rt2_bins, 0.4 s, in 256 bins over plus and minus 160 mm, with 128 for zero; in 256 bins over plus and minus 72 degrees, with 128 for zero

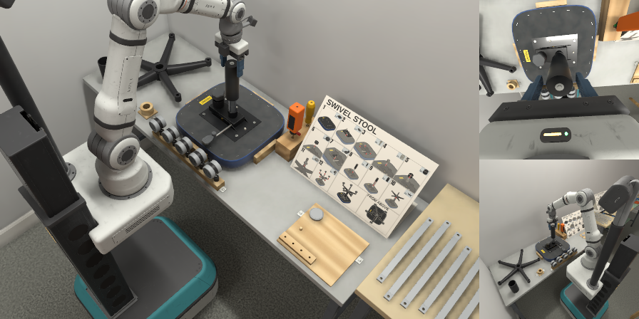R 550 33 996, 0 0 -100, 2 -100 0, 66. Base. Camera -239 -814 1965, 43 44 -79, 72 -70 0

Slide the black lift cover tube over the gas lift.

0 115 153 167 128 133 142 55 128 128 128
